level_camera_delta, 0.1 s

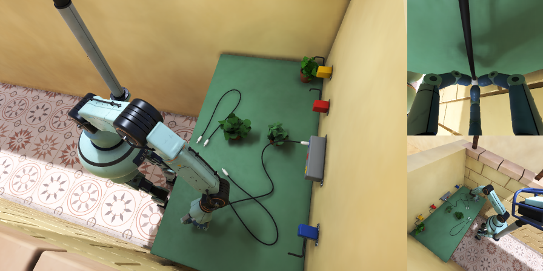R -197 1000 162, -51 83 -22, -7 -29 -96, 12, tips 0 -16 132, 12 8 132, -10 6 131. Base. Camera 1043, -13 87 48, 99 15 0

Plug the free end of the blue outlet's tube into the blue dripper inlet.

R504461495497501495488t500503499i496497498m501499499 B500500500
